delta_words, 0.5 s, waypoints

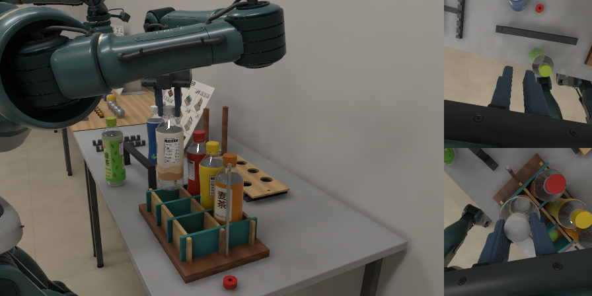R -123 217 879, 1 97 25, 100 0 -3, 31. L -350 150 1180, 10 98 14, 47 8 -88, 16. Base. Camera 1262, 1 33 94, 100 -2 0

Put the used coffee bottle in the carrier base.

R down 27 near 1 tipaway 0 close 31 L right 0 B500500500
